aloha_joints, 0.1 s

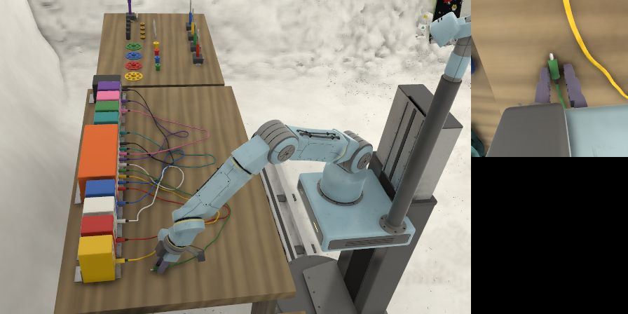R joints -28 58 -8 77 -5 23 10, 709 261 15, 42 7 -90, 15 -99 -1, 21. Torso joints 539. Base. Camera 717 1150 1138, -17 -77 -62, -98 17 7
[-0.489, 1.019, -0.141, 1.348, -0.091, 0.409, 0.179, 0.29, 0.539, 0.000, 0.000, 0.000]

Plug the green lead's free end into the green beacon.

[-0.489, 1.019, -0.141, 1.347, -0.091, 0.409, 0.179, 0.00, 0.539, 0.000, 0.000, 0.000]
